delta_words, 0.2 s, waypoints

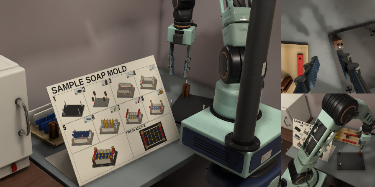R 171 668 1608, 0 100 0, 93 0 -38, 45. Base. Camera 796, 1 43 90, 100 -3 0

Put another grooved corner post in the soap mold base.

R left 58 down 1 near 3 ccw 1
